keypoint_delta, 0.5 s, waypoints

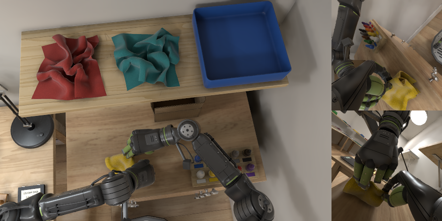R -106 961 171, -56 82 -13, -80 -57 -17, 3, tips 15 36 125, 21 53 126, 9 55 126, -10 43 56, -22 42 51. L -85 961 104, -36 90 26, -93 -30 -22, 1, tips 15 -37 125, 25 -53 125, 8 -53 127, -10 -43 56, -22 -42 51. Base. Camera 1044, 1 95 32, 100 -1 0

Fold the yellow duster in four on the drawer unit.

R514508503496497501504503503t503530486i498483492m496485492r500500500l501499501 L514506504504501501496499499t504469485i496512495m496517491r500500499l500500500 B500500500
